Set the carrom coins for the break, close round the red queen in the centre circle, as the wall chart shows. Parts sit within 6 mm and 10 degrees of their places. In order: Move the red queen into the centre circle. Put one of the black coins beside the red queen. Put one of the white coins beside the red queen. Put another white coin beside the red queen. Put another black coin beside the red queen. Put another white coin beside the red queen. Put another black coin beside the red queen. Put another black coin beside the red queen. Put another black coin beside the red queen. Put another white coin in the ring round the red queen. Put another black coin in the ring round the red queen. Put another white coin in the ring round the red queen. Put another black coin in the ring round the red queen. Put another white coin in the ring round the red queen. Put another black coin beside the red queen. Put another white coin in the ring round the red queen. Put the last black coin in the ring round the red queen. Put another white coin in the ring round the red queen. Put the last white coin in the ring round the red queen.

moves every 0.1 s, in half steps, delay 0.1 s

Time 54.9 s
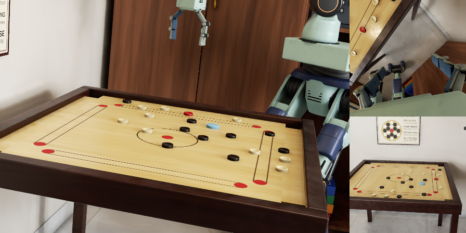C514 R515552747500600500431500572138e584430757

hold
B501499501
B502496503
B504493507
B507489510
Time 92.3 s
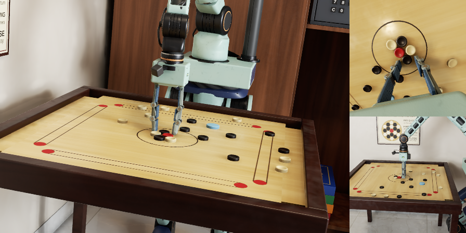C514 R500598619500600501402500522046e508468683

R499470506500502500500
R495468521500508500500
R489478543500516500500
R482480566500524500500
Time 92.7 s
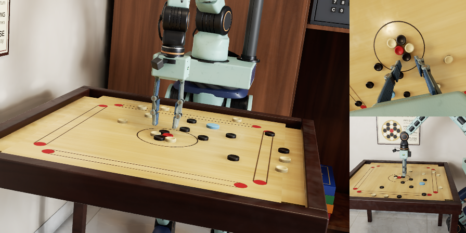C514 R500592623500600500403500526046e509463689

R477480581500528500500
R476484587500530498500
R476492589502532498500
R474500589502532500500
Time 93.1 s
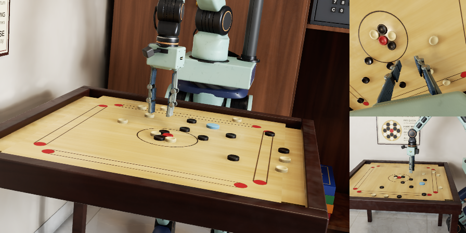C514 R495589641501600500411501546046e510454701

R477504585502530500500
R480506576502526500500
R485508558500520500500
R490508539500514500500
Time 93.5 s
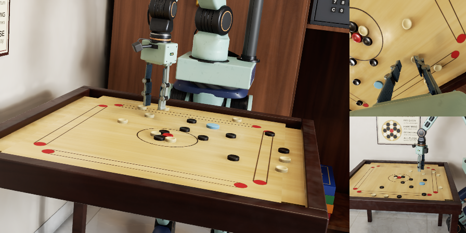C514 R490589658500600500423500564046e511450708

R492506523502508500500
R496504510
hold
hold
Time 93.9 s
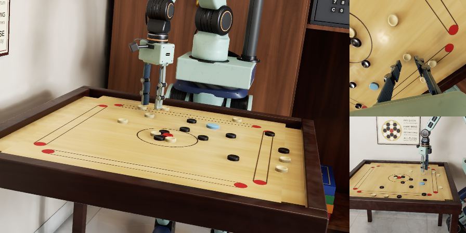C514 R489591663500600500427500568046e511450709

hold
R502514500
R504526499
R502528498
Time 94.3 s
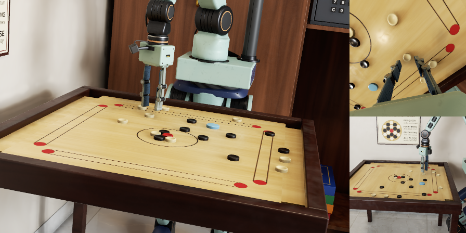C514 R489594662500600500427500568046e510451707

R500524500
R500516500
R500510500
R500504500
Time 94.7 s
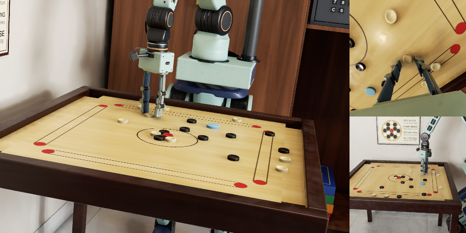C514 R489597662500600500427500568046e509453704

hold
hold
R500500500500500500480
hold
hold
